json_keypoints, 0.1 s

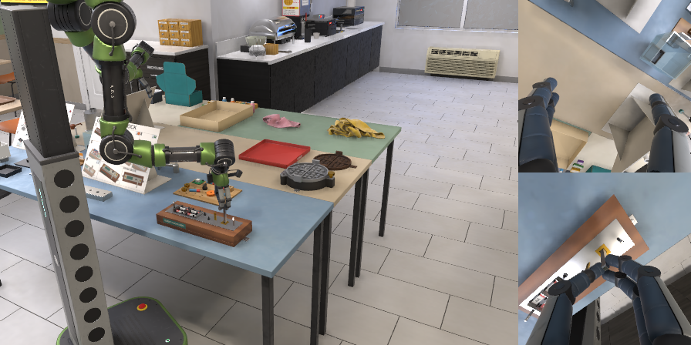R 366 -291 119, 1 -7 -100, -19 -98 7, 0, tips 0 -8 145, 12 9 147, -12 3 145. L 465 679 335, 0 0 -100, -74 67 0, 126, tips 0 75 145, 12 -74 147, -12 -74 147. Base. Camera -400 -1577 902, 54 74 -40, 80 -59 -2
{"right": {"points": [364.2, -282.7, 238.7, 367.5, -281.2, 118.3, 363.7, -300.8, 119.6], "thumb": [0.0, -7.7, 144.7], "index": [11.5, 9.3, 146.8], "middle": [-11.5, 2.6, 144.8]}, "left": {"points": [464.5, 679.0, 454.5, 410.5, 727.8, 334.3, 519.3, 630.3, 334.7], "thumb": [0.0, 75.2, 145.4], "index": [11.5, -74.1, 146.5], "middle": [-11.5, -74.1, 146.5]}, "base": [0.0, 0.0, 0.000]}

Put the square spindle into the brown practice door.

{"right": {"points": [363.9, -282.6, 233.0, 367.3, -281.1, 112.6, 363.5, -300.7, 114.0], "thumb": [0.0, -1.9, 141.7], "index": [11.5, 0.0, 142.9], "middle": [-11.5, 1.8, 144.2]}, "left": {"points": [464.3, 679.1, 454.5, 410.5, 727.9, 334.2, 519.3, 630.3, 334.7]}, "base": [0.2, -0.1, 0.000]}
